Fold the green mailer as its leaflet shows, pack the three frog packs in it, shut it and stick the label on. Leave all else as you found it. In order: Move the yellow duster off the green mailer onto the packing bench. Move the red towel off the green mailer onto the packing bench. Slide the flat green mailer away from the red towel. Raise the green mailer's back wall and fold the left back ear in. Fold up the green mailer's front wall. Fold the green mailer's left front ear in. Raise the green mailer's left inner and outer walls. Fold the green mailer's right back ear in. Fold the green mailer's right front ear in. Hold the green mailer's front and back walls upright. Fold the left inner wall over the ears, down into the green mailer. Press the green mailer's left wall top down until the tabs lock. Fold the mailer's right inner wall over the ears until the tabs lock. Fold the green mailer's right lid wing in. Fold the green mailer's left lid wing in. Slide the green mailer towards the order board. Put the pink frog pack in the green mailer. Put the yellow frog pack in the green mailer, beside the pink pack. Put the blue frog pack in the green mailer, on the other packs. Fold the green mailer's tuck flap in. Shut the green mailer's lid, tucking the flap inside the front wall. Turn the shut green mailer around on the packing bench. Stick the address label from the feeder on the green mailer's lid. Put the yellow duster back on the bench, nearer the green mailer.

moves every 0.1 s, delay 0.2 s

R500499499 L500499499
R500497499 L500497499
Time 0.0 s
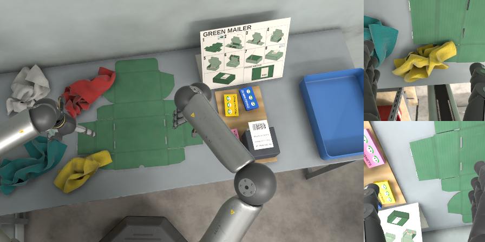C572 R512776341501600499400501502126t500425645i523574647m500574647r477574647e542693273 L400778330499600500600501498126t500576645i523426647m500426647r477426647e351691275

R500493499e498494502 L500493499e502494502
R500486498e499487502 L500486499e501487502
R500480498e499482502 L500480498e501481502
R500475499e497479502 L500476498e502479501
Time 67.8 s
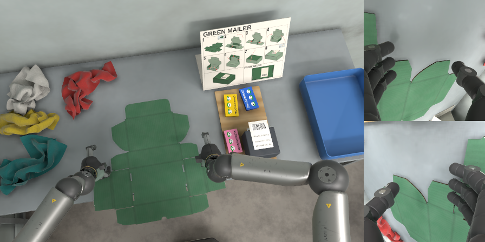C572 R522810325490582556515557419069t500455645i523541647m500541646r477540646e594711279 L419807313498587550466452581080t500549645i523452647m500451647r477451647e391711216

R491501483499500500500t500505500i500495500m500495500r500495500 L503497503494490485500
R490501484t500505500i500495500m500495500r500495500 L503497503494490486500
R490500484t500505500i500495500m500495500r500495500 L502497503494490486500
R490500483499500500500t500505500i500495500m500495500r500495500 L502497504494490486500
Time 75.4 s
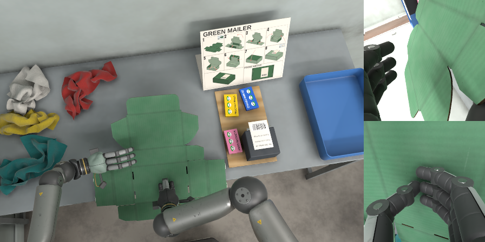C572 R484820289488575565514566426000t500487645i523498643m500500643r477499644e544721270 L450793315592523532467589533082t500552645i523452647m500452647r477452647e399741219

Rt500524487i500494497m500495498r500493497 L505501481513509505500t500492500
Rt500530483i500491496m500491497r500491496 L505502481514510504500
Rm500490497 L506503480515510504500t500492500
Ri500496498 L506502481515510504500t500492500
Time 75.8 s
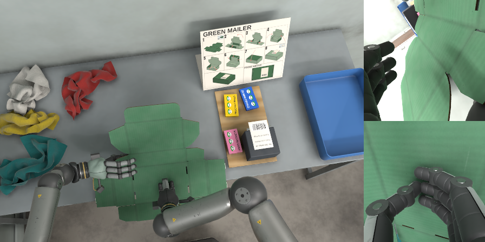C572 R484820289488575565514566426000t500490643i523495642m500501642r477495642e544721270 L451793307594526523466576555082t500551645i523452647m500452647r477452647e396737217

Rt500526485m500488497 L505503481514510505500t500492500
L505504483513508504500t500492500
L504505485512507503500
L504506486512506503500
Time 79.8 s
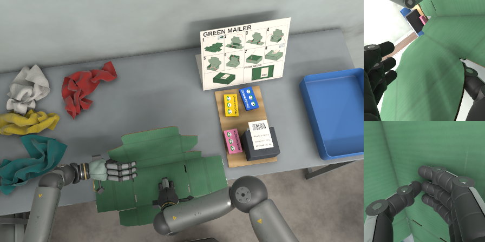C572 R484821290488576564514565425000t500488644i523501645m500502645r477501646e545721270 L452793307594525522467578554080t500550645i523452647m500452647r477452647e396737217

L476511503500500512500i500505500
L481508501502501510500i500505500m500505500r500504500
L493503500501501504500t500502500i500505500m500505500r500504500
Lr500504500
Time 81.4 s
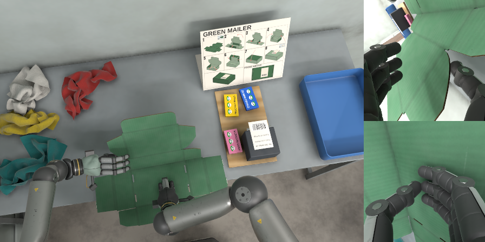C572 R484821290488576564514565425000t500487644i523501645m500502645r477501646e545721270 L444797311590536524457578546067t500546646i523460646m500461647r477460647e398734222

L484508501502502509500
L476511501503503513500t500498500
L484507500502502509500
hold
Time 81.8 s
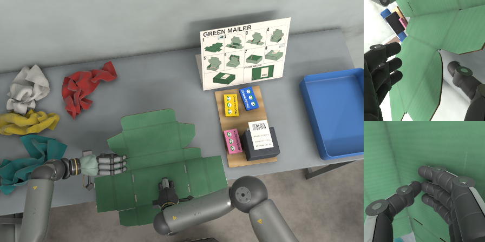C572 R484821290488576564514565425000t500487644i523501645m500502645r477501646e545721270 L439799311587543523452573548064t500542645i523460646m500461647r477460647e398732223

hold
hold
L503506497500501506500
L505514495501502512500
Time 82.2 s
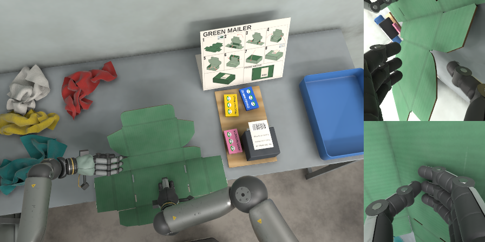C572 R484821290488576564514565425000t500487644i523501645m500502645r477501646e545721270 L436801311585547523448570550063t500541645i523460646m500461647r477460647e399730225

L506517493501502514500
L506517493501503514500e497492499
L506517494501503514500
L506515493500502513500
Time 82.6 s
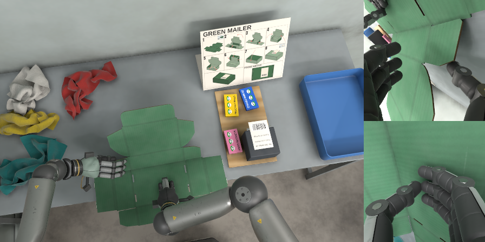C572 R484821290488576564514565425000t500487644i523501645m500502645r477501646e545721270 L438807309577560521439560552063t500541645i523460646m500461647r477460647e397728223

L506503487500501508500
L505491482
L505485480
L507484480
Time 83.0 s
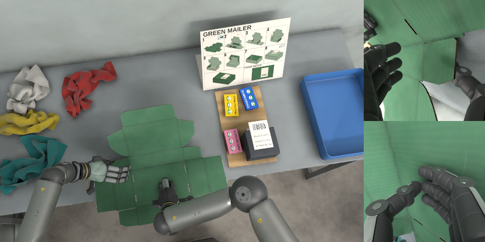C572 R484821290488576564514565425000t500487644i523501645m500502645r477501646e545721270 L440811305568570520432550554063t500541645i523460646m500461647r477460647e395725221

L513484477
L520488474i500502500m500502500r500502500
L525496478i500505500m500505500r500505500
L527505486t500499500
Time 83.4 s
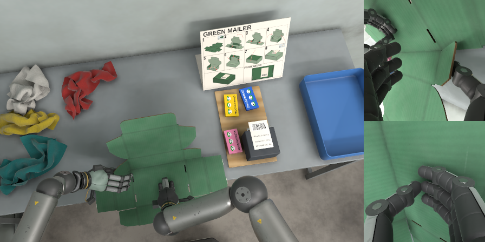C572 R484821290488576564514565426000t500487644i523501645m500502645r477501645e545721270 L444805295568571520432550554064t500542645i523460646m500461647r477460647e389722211

L530510494i500505500m500505500r500505500
L532510501i500505500m500505500r500505500
L532511510t500496500i500501500m500501500r500501500
L527511517t500492500i500502500m500502500r500503500e514506524
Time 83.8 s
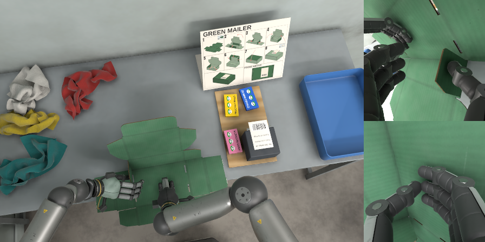C572 R484821290488576564514565426000t500487644i523501645m500502645r477501645e545721270 L455807290568571520432550554059t500542645i523466646m500466647r477466647e388724208

L518509517t500491499i500503500m500503499r500503499e513505522
L510506515t500491499i500504500m500504499r500505499
Rm500505502 L507506513t500491498i500506499m500506499r500505499
L506506513t500492499r500505500
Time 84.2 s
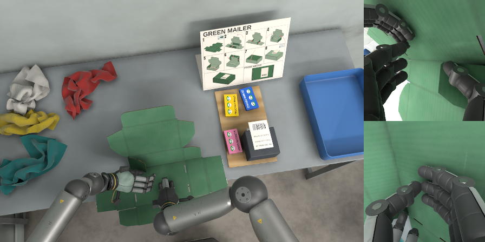C572 R484821290488576564514565425000t500487644i523501645m500502645r477501645e545721270 L465811296568570520433550554051t500537645i523468646m500468646r477468647e393727216

L504504508t500501501i500498500m500498501r500498501
Lt500504502
Lt500506502
L499498497r500498500
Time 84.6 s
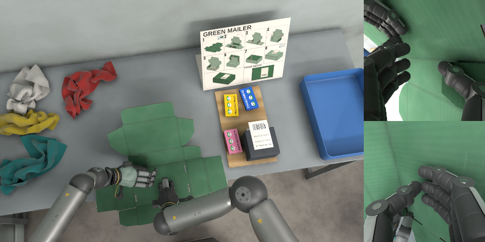C572 R484821290488576564514565425000t500487644i523501645m500502645r477501645e545721270 L467814301568570520433550554040t500529644i523471646m500471646r477472646e396729221

L490490483t500504501
L480483470
L472482472
L470487483t500499500
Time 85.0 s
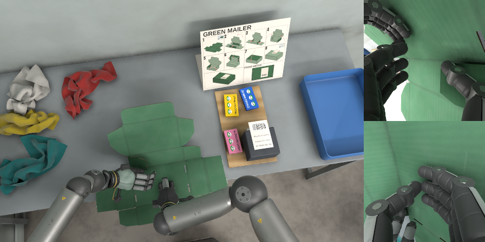C572 R484821290488576564514565425000t500487644i523501645m500502645r477501645e545721270 L464811297568571520432550554047t500534646i523469646m500469647r477469647e394728218

L468490498t500498499
R502502501 L468492507500500501500t500500499i500498500m500498500r500498500
R505490501496499500500 L469496506503499504500
R508479501492499499500 L472499500506497506500m500498500
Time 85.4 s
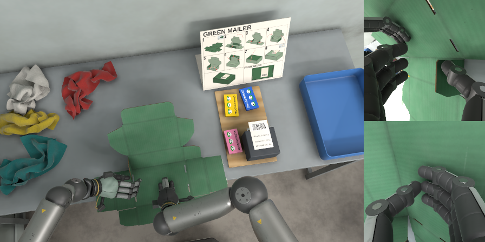C572 R484821290488576564514565426000t500487644i523501645m500502645r477501645e545721270 L450806291568570520432550554046t500533645i523469646m500469647r477469647e387723207

R506481500494499499500t500507497i500498499m500499499r500498499 L483499498505497505500
Rt500517492i500492497m500491496r500492496 L496498497
Rt500496502i500502501m500501501r500502501
Rt500495503m500501501
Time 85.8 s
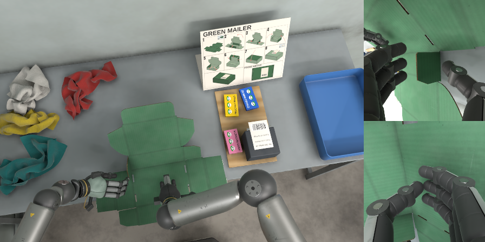C572 R486816291489581558516559421000t500491642i523501645m500506646r477501645e550715273 L440806292563573527428542555049t500534645i523467646m500467647r477467647e385721203

Rt500495503
Rt500499501
R500499499t500501501m500499500 L500499499 B500499500
R498499498t500502500 L498499499 B500497500
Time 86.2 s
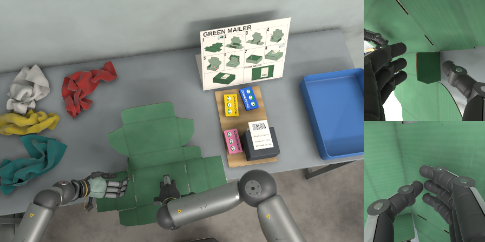C572 R486816291489581558516559421000t500489644i523503646m500507647r477503646e550715273 L440806292563573527428542555049t500534645i523467646m500467647r477467647e385721203

R495499498t500503500m500498499 L495499498 B500494500
R492499498t500503500 L492499498 B500490500
R490499498 L490499498 B500488501
R489499497t500511494i500494497m500493497r500494497 L489499497 B500487501
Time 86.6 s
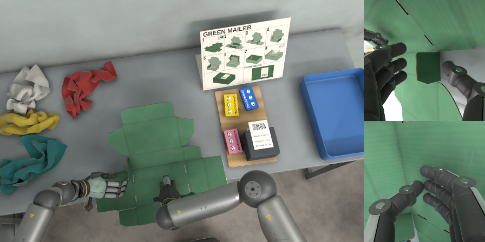C572 R486816291489581558516559421000t500490645i523504646m500506647r477503647e550715273 L440806292563573527428542555049t500534645i523467646m500467647r477467647e386721202

R489499497t500521488i500488495m500486494r500488495 L489499497 B500486500
R488499496t500516491i500492496m500488495r500492496 L488499497 B500486500
R491499498500501500500t500506497i500499500m500492497r500499500 L490499498500501500500 B500488501
R492499498t500499500i500506503m500495498r500506503 L492499498 B500491501
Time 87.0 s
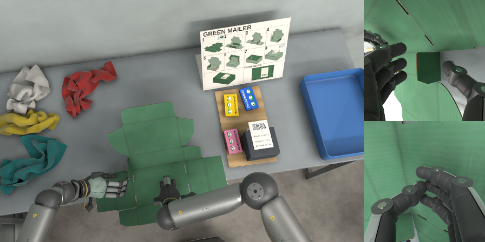C572 R486816291489581558516559421000t500496642i523496643m500507647r477496643e551716272 L440806292563573527427542554049t500534645i523467646m500467647r477467647e391721202

R494500498t500496501i500507504m500496499r500507504 L495499498 B500494500
Rr500505502 L498499498
hold
hold
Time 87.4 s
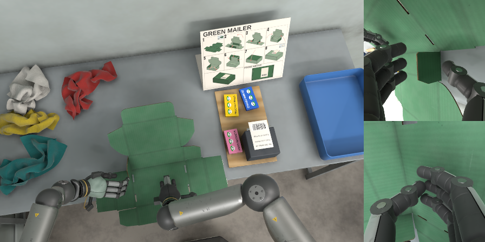C572 R486816291489581558515559421000t500492644i523500645m500507647r477500646e552717271 L440805292563573526428542555049t500534645i523467646m500467647r477467647e395720202

Ri500501500
L502499499
hold
Rt500501500m500497499
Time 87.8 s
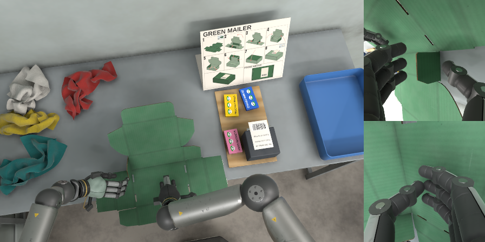C572 R486816290489581558516559421000t500491644i523502646m500506647r477502646e552717271 L440806292563573526428542555049t500534645i523467646m500467647r477467647e395720202

hold
Rt500502500
hold
Lt500499500m500501500r500501500
R501499501496497502500 L504499491504502503500t500496500i500503501m500504500r500504500
R500498503491494505500 L508498479509504508500t500495500i500504501m500505500r500505500
R500497504488492507500t500502499m500496498 L510497472512505511500t500495500i500505500m500505500r500505500
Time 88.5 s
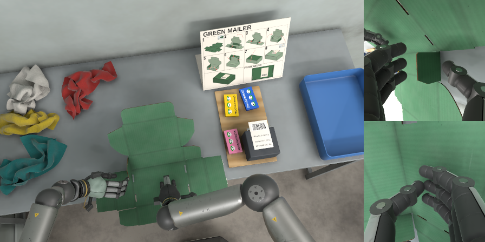C572 R486816291489581558516559421000t500492644i523502646m500506648r477502646e552717271 L440806292563573526428542555049t500534645i523467646m500467647r477467647e395720202

R499496503487491507500 L511496471513506511500t500499500i500501500m500501500r500501500
R499497504487491507500 L510498471513506510500t500492498i500504499m500504499r500504499
R499497505487491507500 L509499472513505510500t500498500i500502500m500502500r500502500
R499498504487490507500 L509499472512505510500t500495499i500503499m500503499r500503499
